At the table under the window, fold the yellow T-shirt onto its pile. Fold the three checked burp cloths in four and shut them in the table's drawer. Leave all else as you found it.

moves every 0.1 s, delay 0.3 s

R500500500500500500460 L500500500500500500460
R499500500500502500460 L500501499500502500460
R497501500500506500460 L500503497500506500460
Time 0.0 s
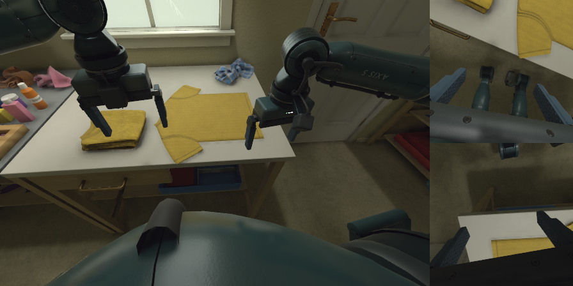C549 R534581319500600500402500478110e607538301 L455564315500600500597500522110e391522278 E486549

R494502501500511500460 L500506494500511500460
R492503501500514500460 L500508493500514500460
R491503501500516500463 L500509492500516500461
R491503501500517500500 L499509492500517500500
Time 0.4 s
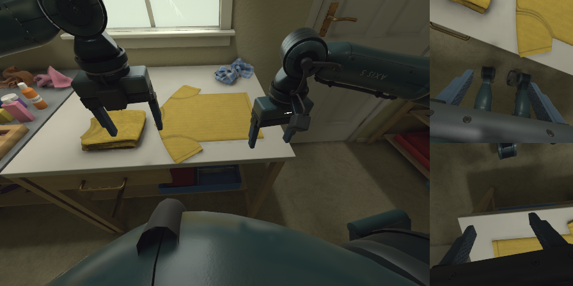C549 R533581319500600500401500484081e606538302 L455565314500600501599500517083e391522278 E486549

R491503501500517500500 L499509491500517500500
R490503501500517500500 L500509491500517500500
R490503501500516500500 L500509492500517500500
R491503501500516500500 L500509492500517500500
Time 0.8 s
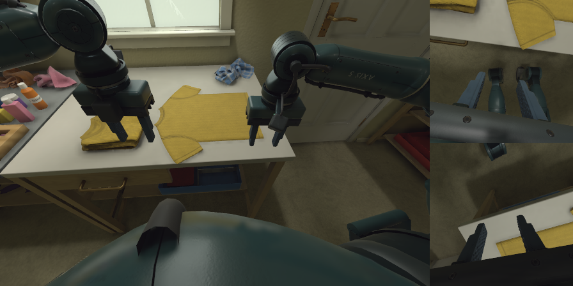C549 R529583320500600500400500508045e603539305 L455569311500600501600500493047e389525277 E486549

R491503501500517500500 L500509491500516500500
R491503501500517500500 L500509491500516500500
R491503501500516500500 L500509492499517500500
R491503501500516500500 L500509492499517500500
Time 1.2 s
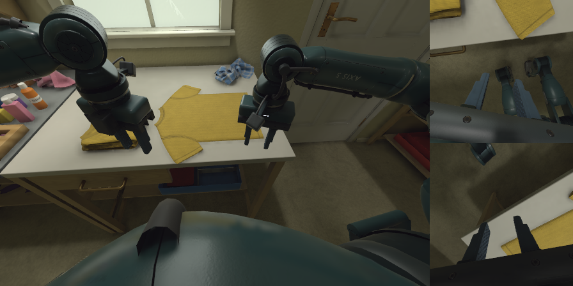C549 R525584320500600500406500535040e599539308 L455573307500600501594500466039e387528276 E486549

R491503501500517500500e493497505 L499509491500517500500e496501496
R491503501500517500500 L499509491500516500500e496501496
R491502501501516500500 L500509492500516500500
R491503501500516500500 L500509492500517500500
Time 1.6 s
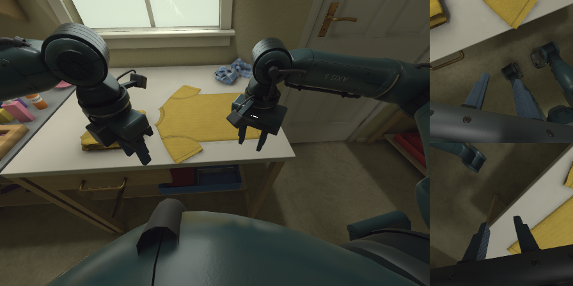C549 R521585321500600500416500554040e596540310 L455577304500600500584500446039e386531275 E486549

R491503501500517500500 L500509491500517500500
R491503500500517500500 L500509491500516500500
R491503501500517500500 L500509492500516500500
R491503501500516500500 L499509492500517500500
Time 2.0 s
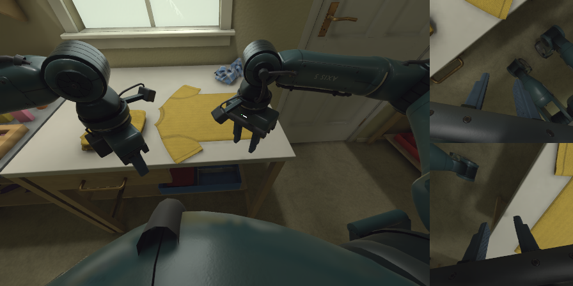C549 R517586321500600500431500573040e593539312 L455581300500600500568500427039e385532274 E486549

R491503501500516500500 L499509491500517500500
R490503501500516500500 L500509491500517500500
R491503501500516500500 L500508492500516500500
R493503501500514500500 L500508493499514500500
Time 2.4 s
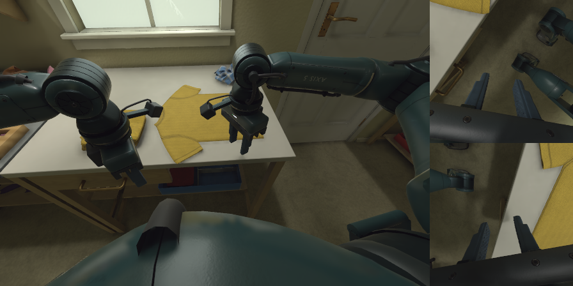C549 R514587321500600500451500587040e589540314 L454584297500600500548500413039e384534273 E486549

R494502501501511500500 L500506495499511500500
R496501501501508500500 L500504496500508500500
R497500500500505501500
L500501499500501500500
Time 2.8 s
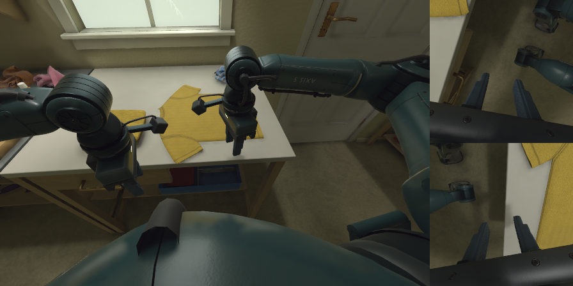C549 R510589322500600500472500596040e585541316 L454588293500600500528500404039e383537272 E486549

R500500500
hold
hold
B505498496
B516494486
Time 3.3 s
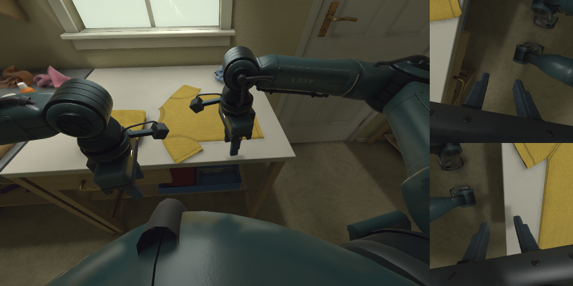C549 R509589322500600500478500597040e585541317 L454589293500600500523500403039e382538272 E486549

B531489474
L500501502 B544484463
B550481458
B549481459
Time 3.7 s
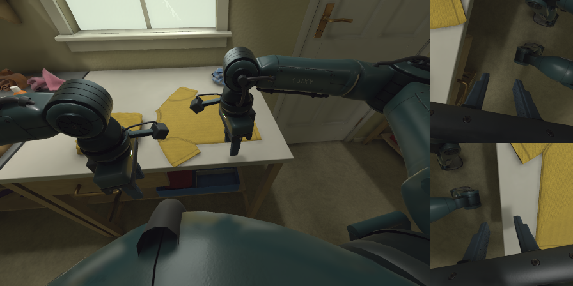C549 R509589322500600500477500597040e584541316 L454589293500600500523500403039e382538269 E486548

B542484465
B529489475
B513495488
hold
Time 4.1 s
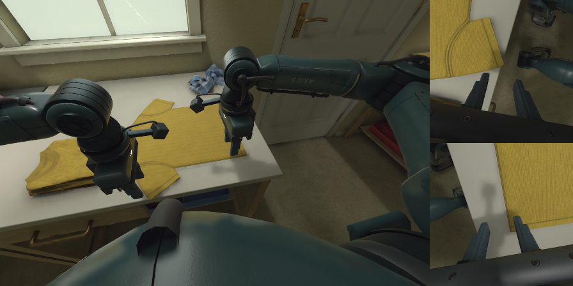C549 R509589322500600500477500597040e583541315 L454589293500600500523500403039e381538267 E486549

hold
hold
hold
hold
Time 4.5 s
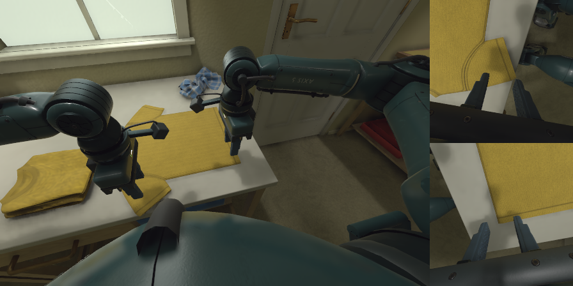C549 R509589322500600500477500597040e585541317 L454589293500600500523500403039e383538272 E486549

hold
R501506501500500500492 L501506501
R503514503 L501514502
R505521504 L502521503
R506525505 L503525504
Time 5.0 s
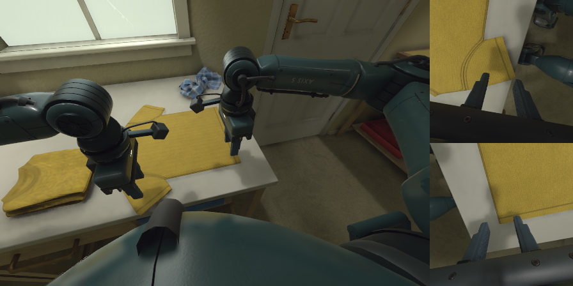C549 R509589322500600500477500597040e585541317 L454589293500600500523500403039e382538272 E486549

R506525505 L502525504
R505522504500499500500 L502522503
R503516503 L502516502
R502511502 L501511502
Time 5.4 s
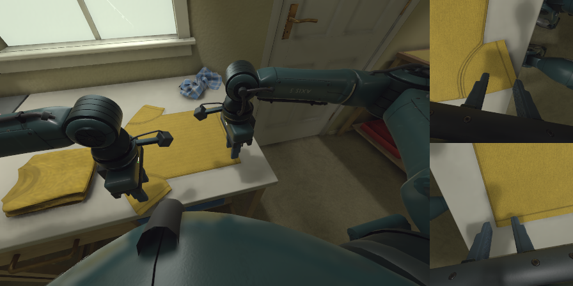C549 R511597324500600500477500597032e586545315 L455597294500600500523500403039e383542272 E486549

R501506501 L500506501
L500502500
hold
hold
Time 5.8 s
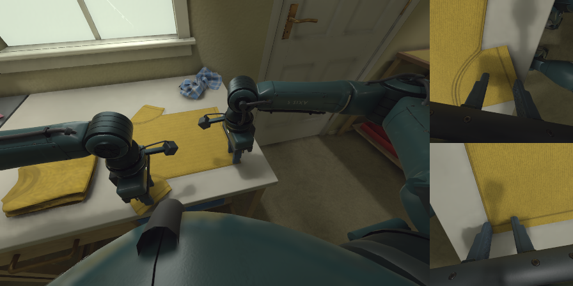C549 R512604325500600500477500597032e588548314 L456604295500600500523500403039e384546273 E486549

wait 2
R500500500 L500500500
R500501500 L500502500
R500503500 L500503500
R500504500 L500503500
R500504500 L500503500
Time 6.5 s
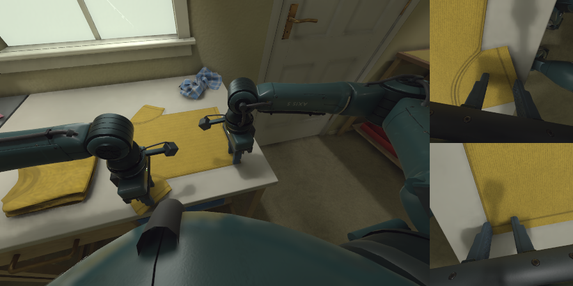C549 R512605325500600500477500597032e588548314 L456605295500600500523500403039e384546273 E486549

R500503500 L500503500
R500503500 L500503500
R500503500 L500503500
R501503500 L500504500
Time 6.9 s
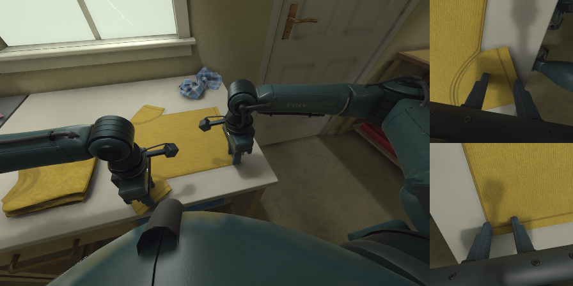C549 R512606325500600500477500597032e588549314 L456606295500600500523500403039e384547273 E486549

L500504500
hold
R500504500
L500503500
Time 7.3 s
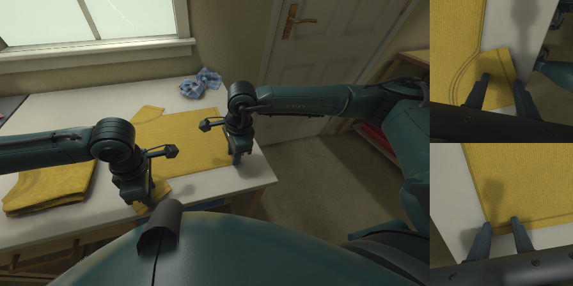C549 R512606325499600501477499597032e588549314 L456607295500600500523500403039e384548273 E486549

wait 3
R501503500500500499493 L500503500500499500493
hold
R500503500499500500500 L500503500500500500493
R500503499499500500493 L500503500500500500493
hold
R501504499499500500493 L500503500500500500493
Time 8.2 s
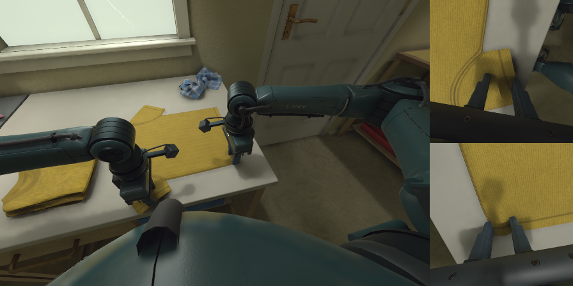C549 R512606326500600501477499597025e588549315 L456607295500600500524500403033e384548273 E486549

hold
R501503499499500499496 L499503500500500500493
hold
R501503500499500500497 L500503500499500500495
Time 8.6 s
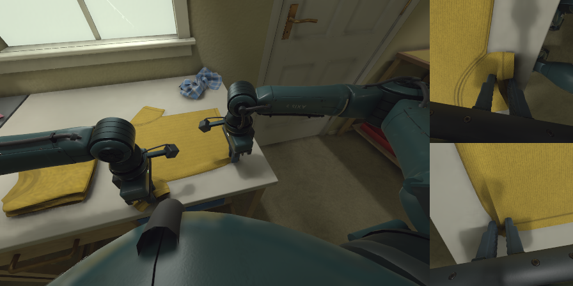C549 R512606325500600501477499597012e588549314 L456607295500600500524500403019e384548273 E486549

hold
L500503500500500500497
R501504499500500499500
hold
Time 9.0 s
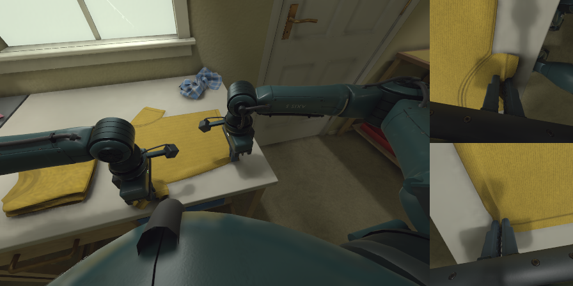C549 R512606325499600500477500597004e588549314 L456607295500600500524500403006e384548273 E486549

R501503500
hold
hold
hold
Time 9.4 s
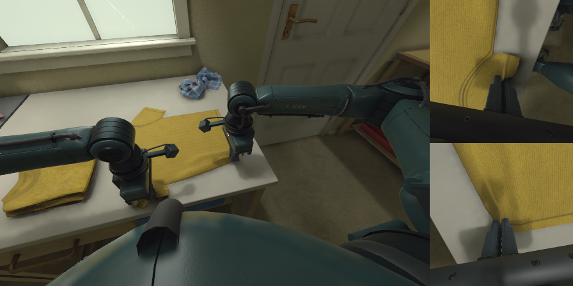C549 R512606325500600501477499597004e588549315 L456607295500600500524500403003e384548273 E486549

hold
hold
R501504499
L499504500
hold
R501503500 L499503500
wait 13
R501500499498500499500 L499496501499500500500
R501496499496500499500 L499489502498501500500
R500492500494500499500 L499481505497501500500
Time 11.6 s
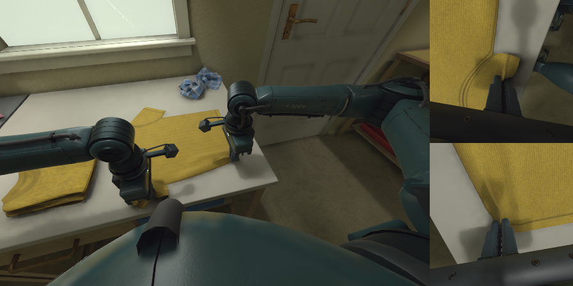C549 R512606325500600501477499597004e588549315 L456607295500600500524500403003e384548273 E486549

R500488501493500498500 L498475507496500500500
R500487502491500498500 L497474510495500499500
R499487503490500498500 L496475513494500498500
R499489504490500497500 L496478517494500499500
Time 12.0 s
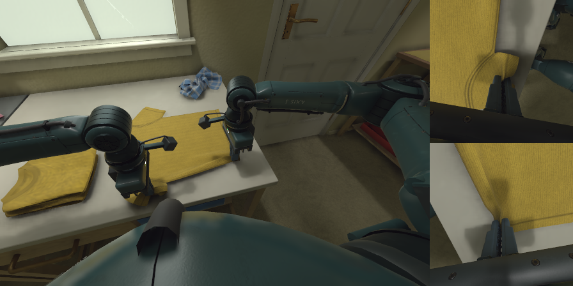C549 R513604325501600494477506597004e587548315 L455601296500600497523497403003e384545273 E486549

R498490506491500497500 L496481520495500499500
R498493507490500497500 L495486522495500499500
R498495508490500498500 L494490523494500498500
R498496509490500498500 L494493525494500498500
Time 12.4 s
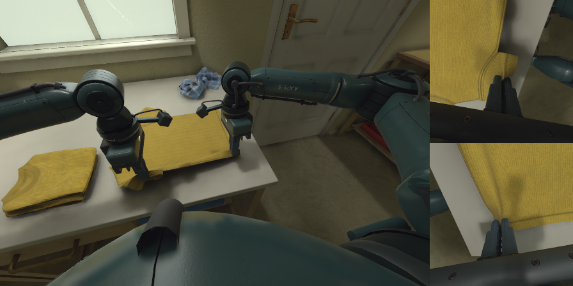C549 R512599326505598480477520595004e583547317 L454591302502599489523488403003e385541275 E486549

R498496509490500497500 L494495526494500499500
R498497509490500497500e485495505 L493497526494500499500
R498499509490500497500e484492505 L493499526494500498500
R498501510491500497500e482494505 L493503526494500498500
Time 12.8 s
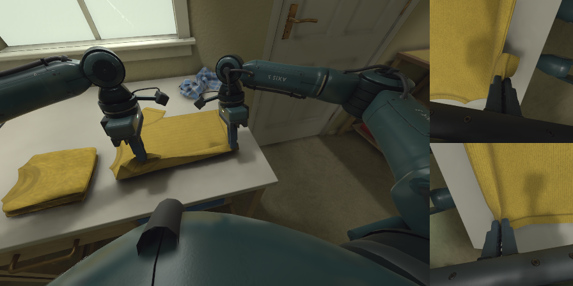C549 R511596330508594466478535591004e578547319 L452586313505598480523479405003e389539278 E486549

R498503510491500498500e481496505 L494508526494500499500
R498505510491500498500e481497504 L494511526494500499500
R498506509491500498500e479499504 L494512524494500499500
R498506509492500498500e479503503 L494515521495500499500
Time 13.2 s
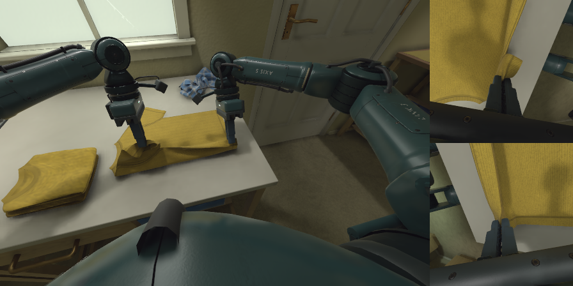C549 R511596334512588453480548585004e571545321 L449586324507595471522470407003e395540283 E486549

R499507508494500498500e482502502 L495517518496500499500
R499508506495500498500e484502501 L496519515497500499500
R499507505496500499500e485502502 L497518512498500500500
R499506504496500499500e486501501 L498515509498500500500
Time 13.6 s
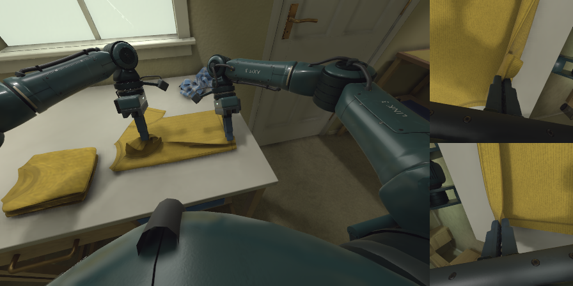C549 R510598338514581442481559578004e562544323 L447592333509592462521461410003e404542288 E486549

R500504503e490498501 L499511505
R499503501499500500500 L499506502
hold
hold
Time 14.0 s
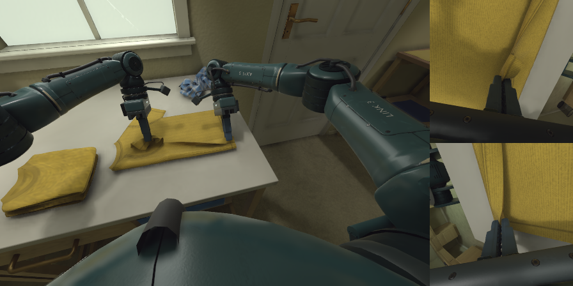C549 R509601340515577438482564575004e556545323 L445599338509591459521458412003e411545291 E486549

hold
R501500500500500500518 L500501501501500500523
R500500501501500500500 L500503503
R500500501 L499505503502500500500
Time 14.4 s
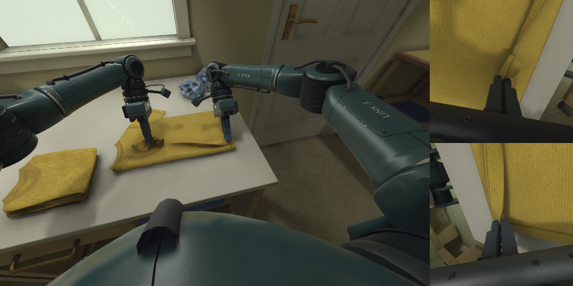C549 R509602340515576437482564574004e555545323 L445600338509591459521458412003e412546292 E486549

R500500501502500500500 L499505502502500500500
R500501501502500500500 L499504502502500500500
L500504503502500501500
R500501500501500500500
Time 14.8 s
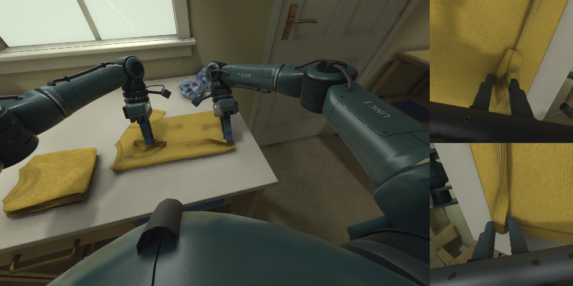C549 R509602340515577438482564575022e555545323 L445602339509592461521460411026e412547292 E486549

L500501500501500500500
hold
hold
hold
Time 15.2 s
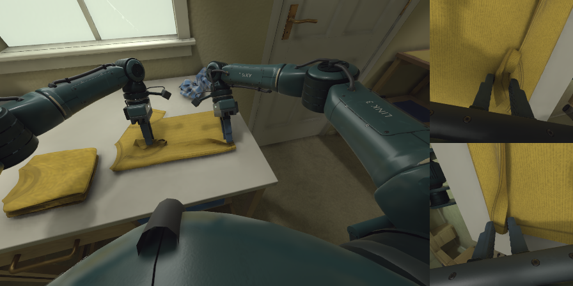C549 R509603340515579440482562577022e555544323 L445603340508593463521462410026e411547291 E486549

hold
R499500505502500501500 L499502505503500501500
R497500510505500502500 L497503511506499502500
R496501515508500502500 L496503516509499502500
R495502518510500502500 L495502520512500503500
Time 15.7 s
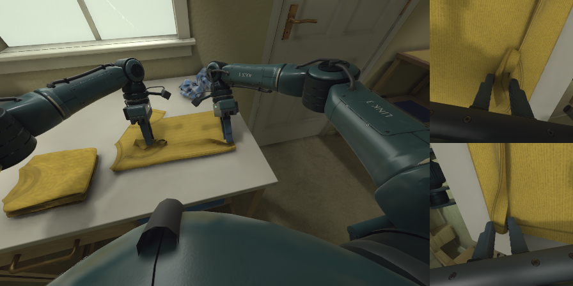C549 R509603341515579440482562577022e556544323 L445603340509593464521463410026e411547291 E486549

R495501519510500503500 L494501523513500504500
R495500519510500503500 L493500524513500503500
R496499519511500503500 L494498522512500503500
R495498518512500503500 L495496519511500503500
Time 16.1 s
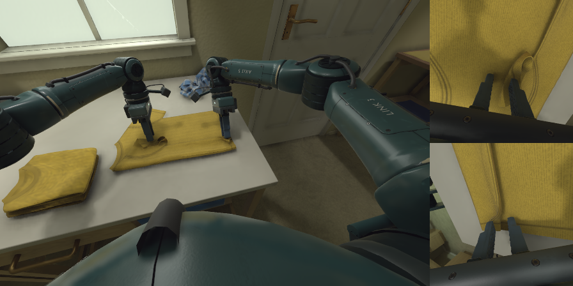C549 R507603348511587451480550584022e555542324 L443604349505598480523479405026e410546291 E486549

R496494517512500503500 L497492514508500502500e498492500
R496491516512500503500 L498489509505500501500e498490500
R497488513511500503500 L498487506503500501500
R497487510510500502500 L499487504503500501500
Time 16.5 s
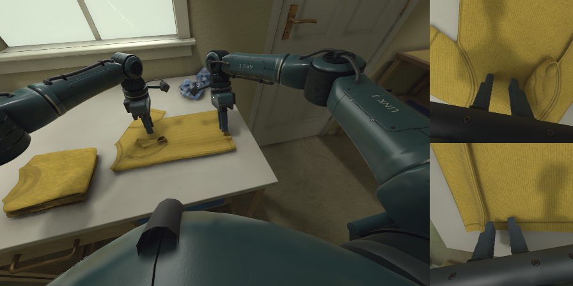C549 R505602355508593465478536591022e555540324 L441603356501600494524494403026e410545291 E486549

R498488508508500502500 L500488502
R499491505505500501500 L500491501501500500500
L500495500
R500499501
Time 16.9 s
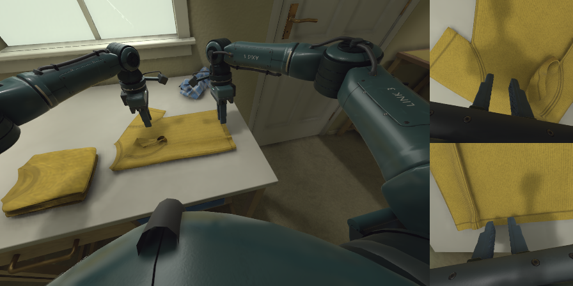C549 R504597360505598480477521595022e559536323 L440597359500600499524499403026e409541291 E486549

R500500500500500500500
hold
R500500500
hold
hold
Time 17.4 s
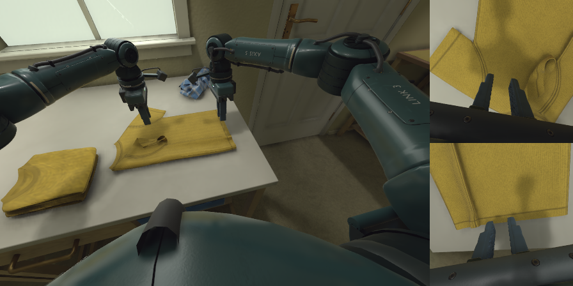C549 R504595361504598483477518596022e560534323 L440595359500600500524500403026e409540291 E486549

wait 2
L501501493501500500493
L502501485503500501500
L502500478504500501493
L503500474504500501493
L504501472504500501494
L504501471504501501495
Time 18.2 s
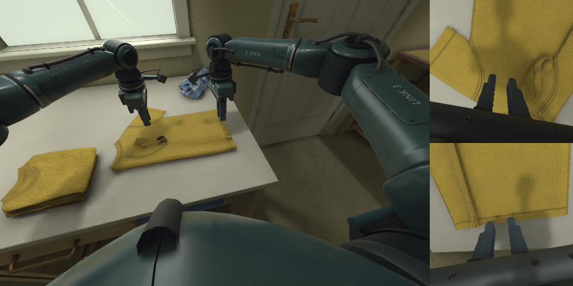C549 R504595361504598483477518596022e560534323 L441595356499600501524502403019e405540289 E486549

L504502469505501501497e478496484
L505503468505500501500
L505506470505500501500
L505508474504500501500
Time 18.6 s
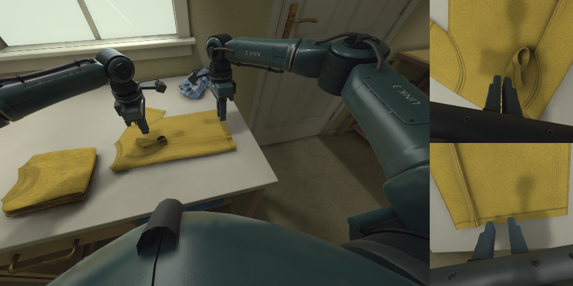C549 R504595361504598483477518596022e560534323 L442596344498600508523508403004e395540283 E486549

L503513482503500501500
L502515491
L501515496
L500513498
